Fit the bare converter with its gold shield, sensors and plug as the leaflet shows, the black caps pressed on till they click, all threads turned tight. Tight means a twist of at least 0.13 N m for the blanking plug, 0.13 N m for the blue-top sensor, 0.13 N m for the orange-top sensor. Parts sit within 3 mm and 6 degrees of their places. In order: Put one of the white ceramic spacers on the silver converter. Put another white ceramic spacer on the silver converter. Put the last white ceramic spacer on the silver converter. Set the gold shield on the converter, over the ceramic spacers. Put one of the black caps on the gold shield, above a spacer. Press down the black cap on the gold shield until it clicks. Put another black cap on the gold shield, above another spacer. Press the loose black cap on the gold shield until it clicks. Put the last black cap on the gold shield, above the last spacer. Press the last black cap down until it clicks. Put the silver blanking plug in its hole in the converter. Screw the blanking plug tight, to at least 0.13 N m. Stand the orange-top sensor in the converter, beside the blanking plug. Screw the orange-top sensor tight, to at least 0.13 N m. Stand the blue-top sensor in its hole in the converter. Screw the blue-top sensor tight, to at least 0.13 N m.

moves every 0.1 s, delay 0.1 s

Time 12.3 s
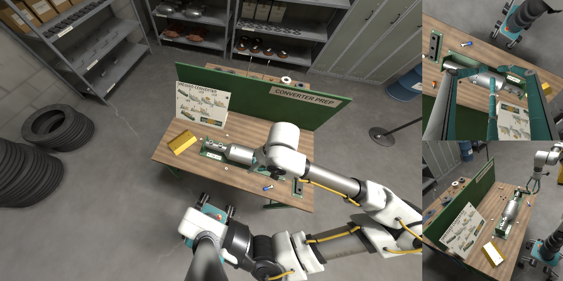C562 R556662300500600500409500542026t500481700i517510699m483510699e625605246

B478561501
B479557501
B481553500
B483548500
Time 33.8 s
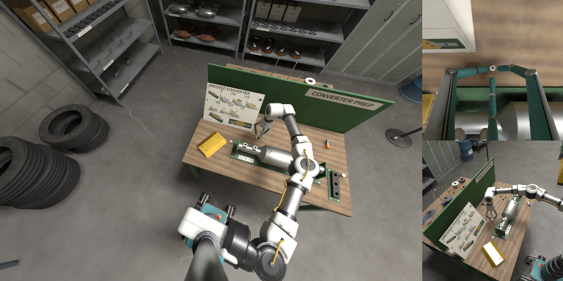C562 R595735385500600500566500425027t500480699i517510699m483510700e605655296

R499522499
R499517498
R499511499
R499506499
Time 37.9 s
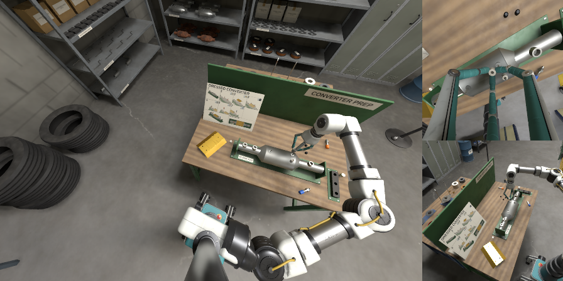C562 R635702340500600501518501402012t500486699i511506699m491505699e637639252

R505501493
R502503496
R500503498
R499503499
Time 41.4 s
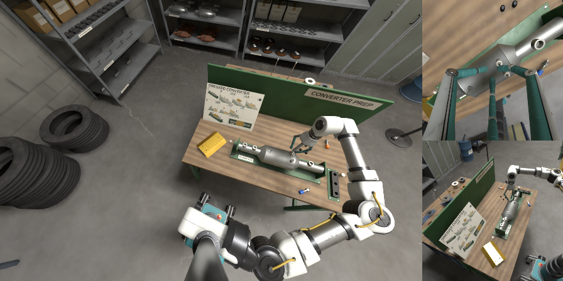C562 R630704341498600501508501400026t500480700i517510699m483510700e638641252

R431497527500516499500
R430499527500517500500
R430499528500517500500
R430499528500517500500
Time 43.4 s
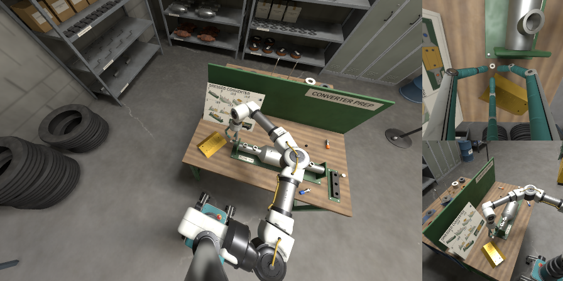C563 R544730376500600499426500433026t500480700i517510699m483510700e594648303

R498510499
R498505499
R498503499
hold
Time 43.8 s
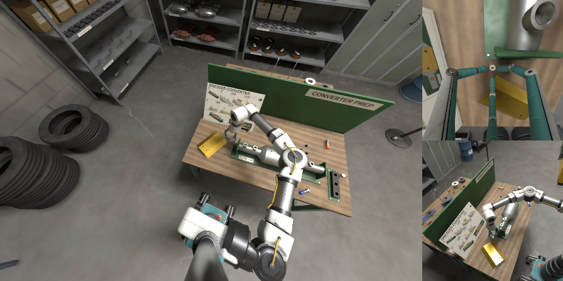C563 R544735376500600500426500433026t500480700i517510699m483510700e593650303

hold
hold
R499499500
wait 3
R499509499
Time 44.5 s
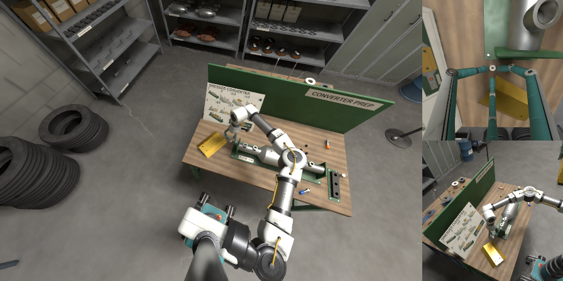C563 R544735377500600500426500433026t500480700i517510699m483510700e593651303

R498519500
R499525500
R499523500
R499517499
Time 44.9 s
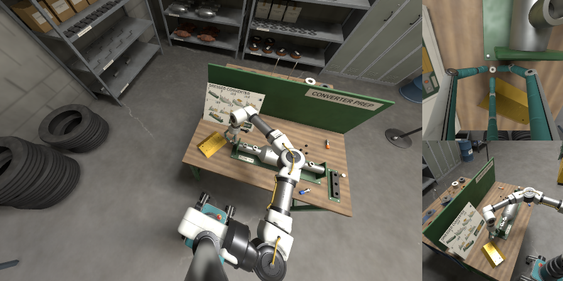C562 R544740377500600500426500433026t500480700i517510699m483510700e593653304

R499512499
hold
hold
hold
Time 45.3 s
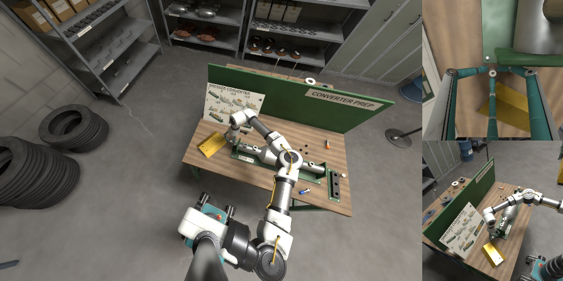C563 R544745377500600500426500433026t500481700i517510699m483510699e592656304

Rt500505500i496498500m504498500
hold
Rt500505500i496498500m504498500
Rt500505500i496498500m504498500
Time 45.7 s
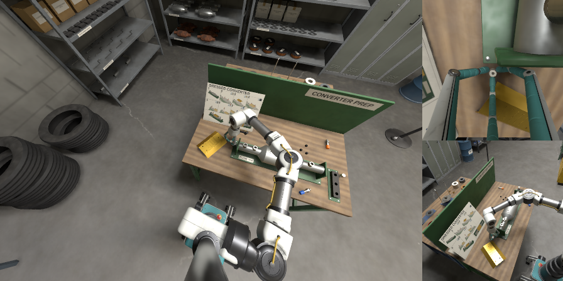C562 R544745377500600500426500433018t500485700i514508699m486508699e592656304

Rt500505500i496498500m504498500
Rt500501500i499500500m501500500
Rt500504498i494496498m506496498
Rt500508496i489493495m511493495
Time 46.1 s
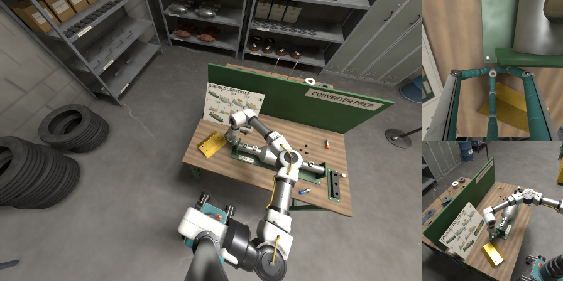C562 R544745377500600500426500433015t500487700i512508700m487507700e592656304

Rt500511496i486491494m514492494
hold
hold
hold
hold
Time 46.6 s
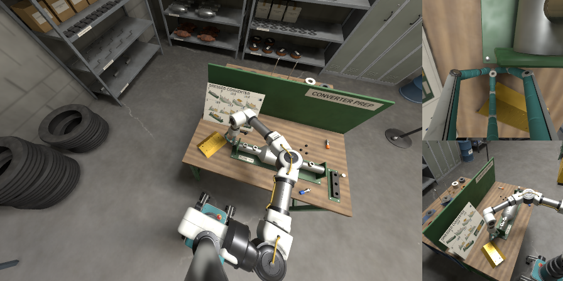C562 R544745377500600500426500433012t500488699i511507699m489507699e592656304

hold
R499500500
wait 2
R499486499
R499470499
R499451500e502473498
R500440498e502466497
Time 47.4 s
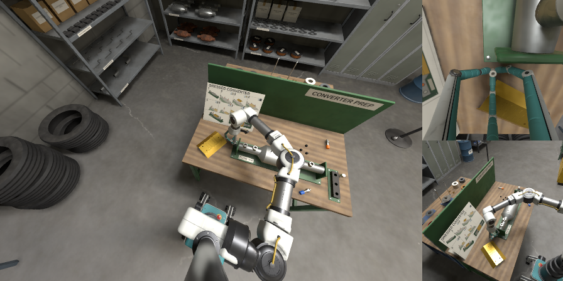C563 R544740377500600500426500433012t500488699i511507699m489507699e593654303

R507435495e508464492
R517437489e517469487
R532448481e530473478
R545461473e541480470
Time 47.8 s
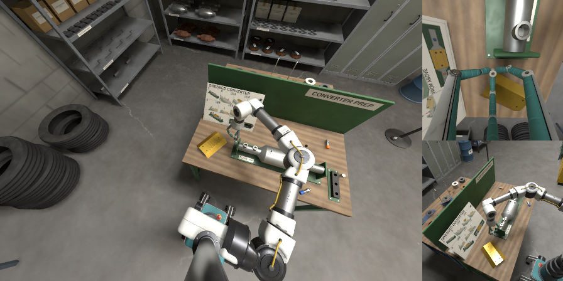C563 R548720375500600500426500433012t500488699i511507699m489507699e596643301

R554472468
R558478465
R559481465
R560483465
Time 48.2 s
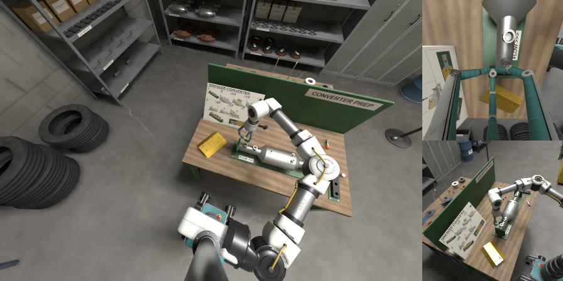C562 R565711365500600501426500433012t500488699i511507699m489507699e610637290

R559483465
R559483465
R558483466
R555485467
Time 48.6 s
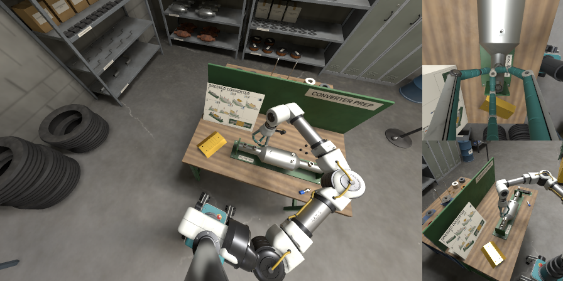C562 R585706354500600500426500433012t500488699i511507699m489507699e623635276

R547487472
R537490477
R525496484
R516501490
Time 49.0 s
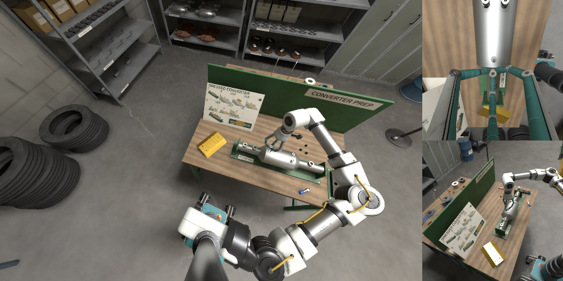C562 R600702345500600500426500433012t500488699i511507699m489507699e631635263

R508504495
R503505497
R500504499
R499503499
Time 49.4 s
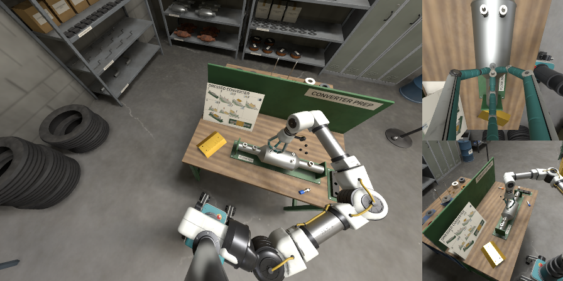C562 R603704343500600500426500433012t500488699i511507699m489507699e633636260

hold
hold
hold
hold
R499508500
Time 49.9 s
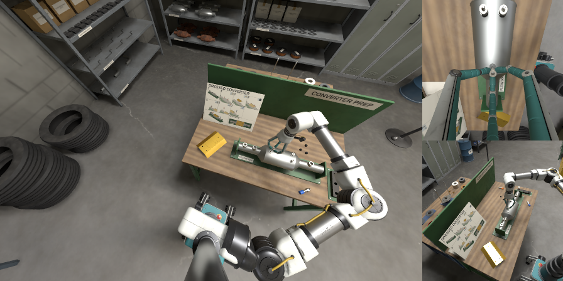C562 R603705343500600500426500433012t500488699i511507699m489507699e633636260

R499518500500500501500e502506499
R499524500e502509500
R499523500
R498519500
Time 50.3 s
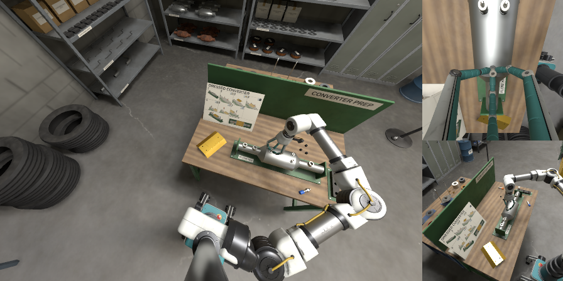C562 R603710343499600500426499433012t500489699i511507699m489507699e634637260

R499514499t500507498i490493496m510495497
R499508499t500502499i497498499m503498499
Rt500499500i501500500m499500500
Rt500499500i501501500m499500500
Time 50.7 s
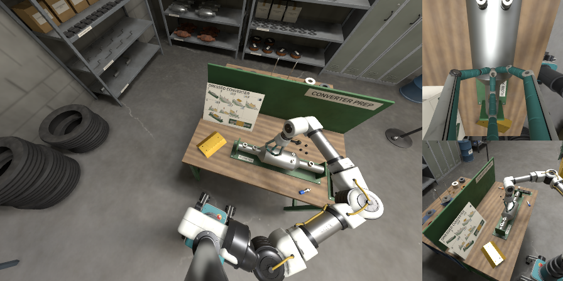C562 R603715343499600500426499433014t500488699i512507699m488507699e634640260

Rt500498500i502501500m499501500
Rt500498500i502501500m499501500
Rt500495500i504502500m496502500
Rt500495500
Rm498501500
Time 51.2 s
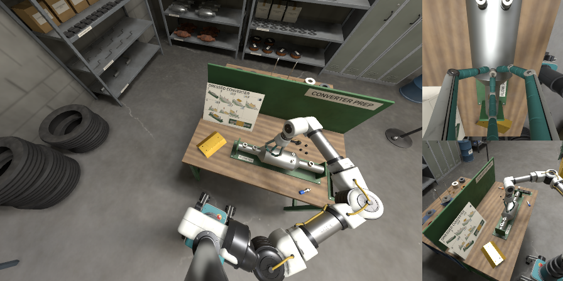C562 R603715343499600500426499433023t500483699i516509699m484509699e634640260

hold
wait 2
R495486501t500494500i506503500m495503500
R490476503500498500500t500488500i510506500m490506500
R477474508502492501500t500484500i514508500m486508500
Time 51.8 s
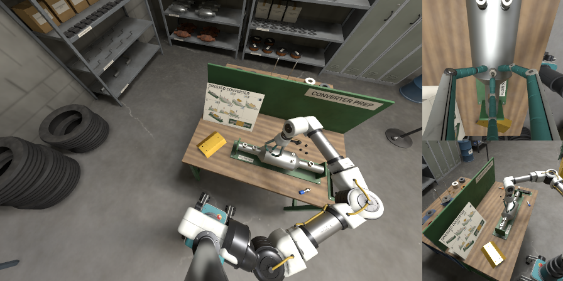C562 R603713343499600500426499433034t500477699i520512699m480511700e634640260

R463483512503485502500t500484500i514508500m485509500
R450492516504480503500t500484500i515508500m485509500
R442497519505477503500t500484500i515508500m485509500
R438499520506476503500t500484500i515509500m486508500
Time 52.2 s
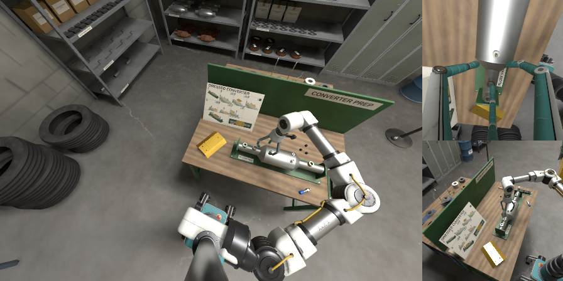C562 R591708348497600503438500422078t500454699i539522700m460523700e631637264

R437500521506476503500t500484500i515509500m486508500e481502529
R437500521506476502500t500484500i514509500m486508500
R437501521507476502500t500484501i514508500m485509500
R437501521507476502500t500484501i514508500m485509500
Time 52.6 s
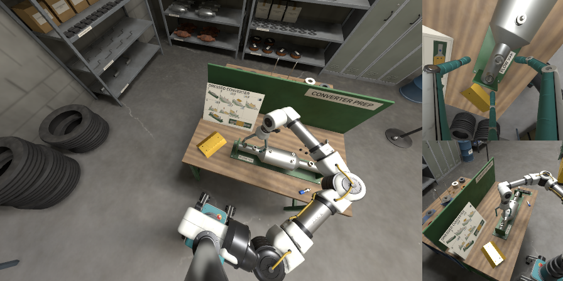C562 R571708356493599508461504408123t500432699i559534700m441534700e625638274

R437501520507476502500t500484500i515508500m485508500
R437500521507476502500t500484499i515508499m486508499
R437501520508476501500t500486499i512507499m488507499
R437501521508477501500i507504500
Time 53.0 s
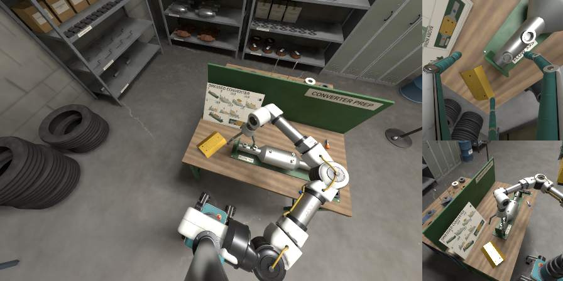C562 R551709363488599512488511401169t500409699i579545699m421545700e617639284

R437501520509477500500
R437501521509477500500
R437501521509477500500e465502525
R438501521509477500500e464504524
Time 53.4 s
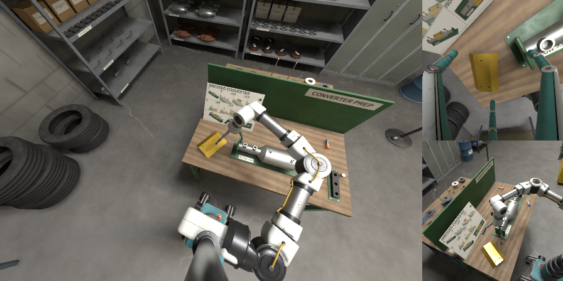C562 R530709370484597518514520403175t500403699i584548700m416548699e606641294

R439503520509477499500
R442511518510477499500
R448520517510477499500
R456530514510478498500
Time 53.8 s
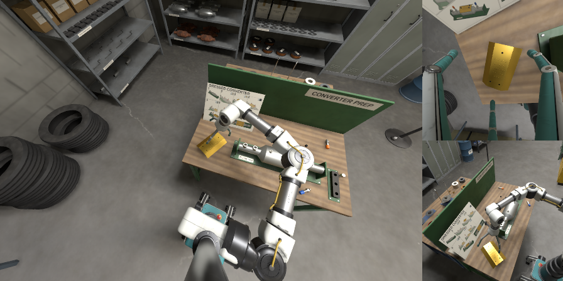C562 R511712378480595523539529413175t500403699i584548700m416548699e594642302

R465537511510480498500
R473537508508483499500
R480532506506487499500
R487525505
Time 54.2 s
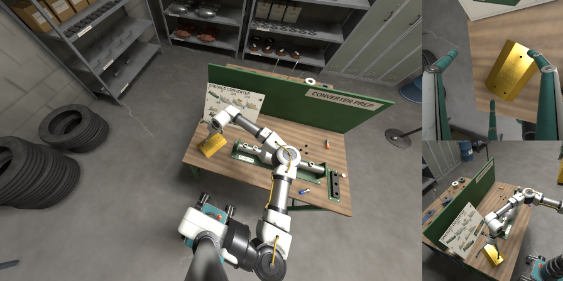C563 R500723382476593527558536427175t500403699i584548700m416548699e587650306

R491519504
R494513503501499500500
R496509502
R497505501
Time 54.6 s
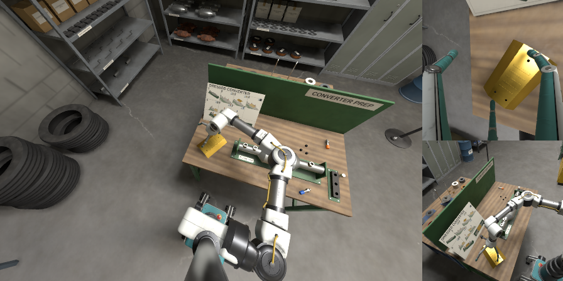C563 R497729383475593528561537430175t500403699i584548700m416548699e584654307

hold
R498501500
hold
hold
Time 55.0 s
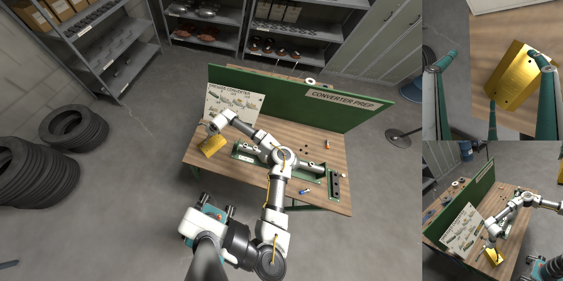C563 R497731384475593528561537430175t500403699i584548700m416548699e584655308

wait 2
Rt500496498i504502497m496502498
Rt500486493i512507492m488507493
Rt500478488i519511487m481511487
Rt500479487i519511486m481511486
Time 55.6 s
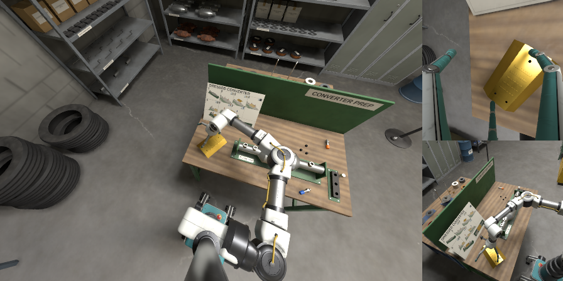C563 R497731384475593528561537430175t500397696i589551696m411551696e584655308

Rt500487491
hold
hold
hold
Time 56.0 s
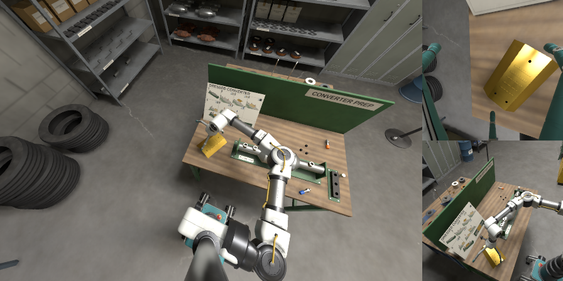C563 R497731384475593528561537430175t500376683i607562682m392562682e584655308

R498509500
R498519500
R498524500
R499523500
R499520499
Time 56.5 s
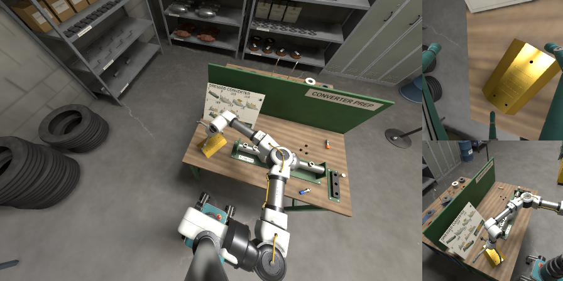C563 R497735384475593528561537430175t500376683i607562682m392562682e583658308

R498519499
R498516499
R499512499
R499507500
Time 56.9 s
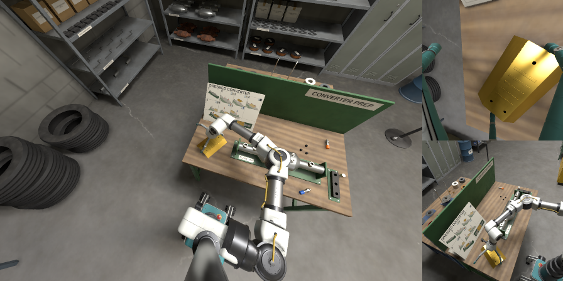C563 R497742384475593528561537430175t500376683i608562682m392562682e583661308

hold
Ri499501500m502500501
Rt500503501
R499500499t500504502i494498503m507497504
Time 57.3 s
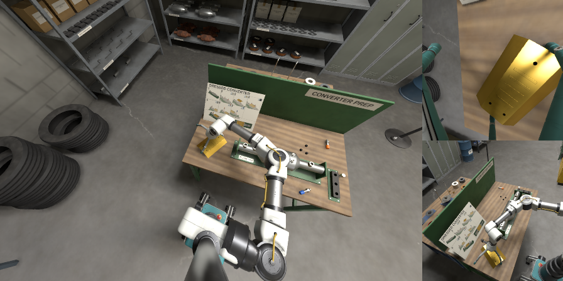C562 R497744384475593528561537430175t500377683i608562682m390562681e582662308

Rt500516508i478488512m523488512
Rt500530512i459477517m542477517
Rt500536511i447472518m553472518
Rt500485493i496504500m504504501
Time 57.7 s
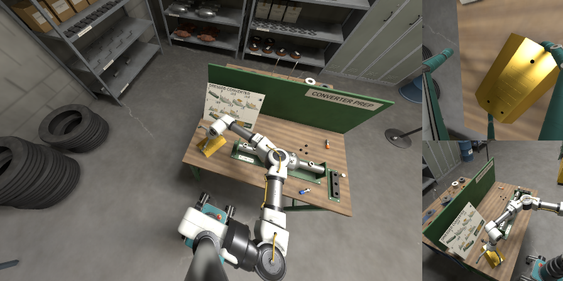C562 R497744384476593527561537430175t500404695i606550686m394551685e582662308

Ri498510498m505512499
Ri497512498m506514499
R500500499i494508500m507507501
R506500494i493508501m508506501
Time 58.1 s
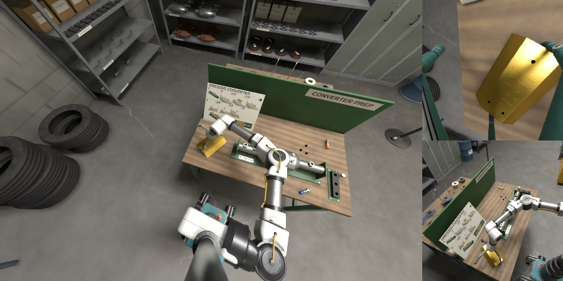C562 R496744384475593528561537430175t500382686i607556683m393558683e582662308

R512500489i491508501m509505502
R517500485i490507502m510504503
R519500483i489505503m511504503
R519501483i489504503
